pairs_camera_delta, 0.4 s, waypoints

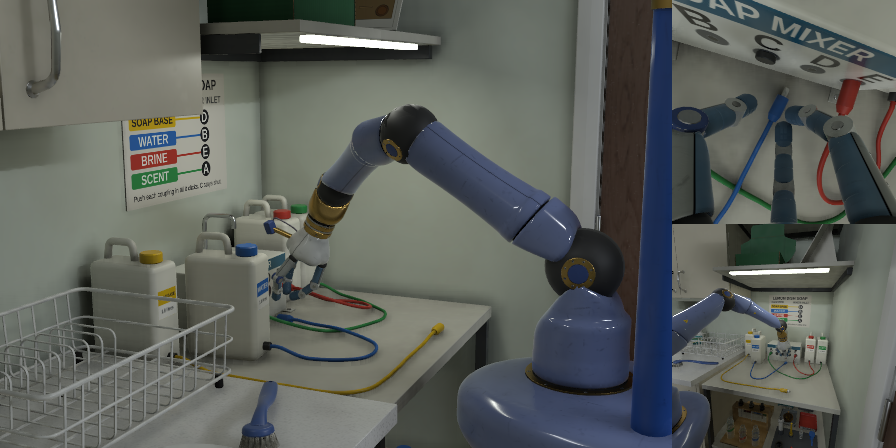R -96 139 1733, -38 84 39, 61 -9 79, 22, tips 0 -37 146, 9 5 147, -9 5 146. Camera 1389, -1 -98 -17

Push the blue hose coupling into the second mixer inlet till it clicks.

position x=+11 y=+6 z=+11 rotation rx=+2.5 ry=+2.3 rz=-1.6 grip=+1 index index_x=+0 index_y=+0 index_z=+0 middle middle_x=+0 middle_y=+0 middle_z=+0
